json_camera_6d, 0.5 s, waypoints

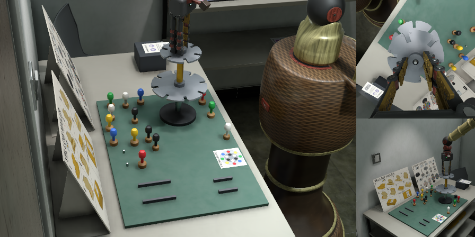R 10 -239 1750, -4 80 60, -53 49 -69, 36. Base. Camera 1146, 4 -80 -60
{"arm": {"position": [0.010, -0.239, 1.750], "rotation": [0.847, 0.341, -0.408, -0.530, 0.491, -0.691], "gripper": 0.036}, "base": [0.000, 0.000, 0.000]}

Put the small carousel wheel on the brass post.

{"arm": {"position": [0.009, -0.229, 1.758], "rotation": [0.847, 0.342, -0.407, -0.530, 0.490, -0.692], "gripper": 0.028}, "base": [0.000, 0.000, 0.000]}
